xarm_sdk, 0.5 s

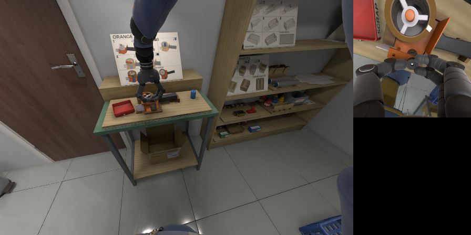R 698 162 90, -1 0 -100, 56 -83 0, 15, tips 0 -22 159, 15 15 160, -15 15 160. Base. Camera 139 2 451, 75 3 -66, 4 -100 0
arm.set_servo_cartesian([697.6, 162.4, 89.7, -179.9, 0.3, 34.4])
arm.set_gripper_position(82)
arm.move_thumb(0.0, -22.1, 158.5)
arm.move_index(15.2, 15.2, 160.0)
arm.move_middle(-15.2, 15.0, 159.9)
base.move(0.0, 0.0, 0.0)

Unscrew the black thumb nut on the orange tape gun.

arm.set_servo_cartesian([697.6, 162.2, 89.3, -179.9, 0.4, 81.7])
arm.set_gripper_position(0)
arm.move_thumb(0.0, -14.5, 155.4)
arm.move_index(15.2, 9.8, 157.6)
arm.move_middle(-15.2, 9.0, 156.9)
base.move(-0.2, 0.0, 0.0)
